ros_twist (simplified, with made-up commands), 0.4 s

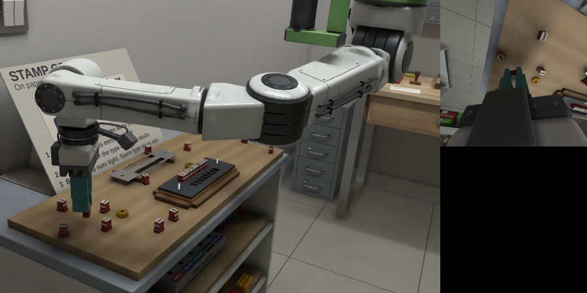R 733 453 76, 0 0 -100, 52 -85 0, 13. Base. Camera 184 1010 487, 42 -84 -35, -88 -47 7

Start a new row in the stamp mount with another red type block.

twist: {linear: {x: -0.058, y: -0.212, z: 0.042}, angular: {x: 0.01, y: 0.01, z: 0.64}}
gripper: {position: 0.000}
cmd_vel: {linear: {x: 0.000, y: 0.000}, angular: {z: 0.000}}
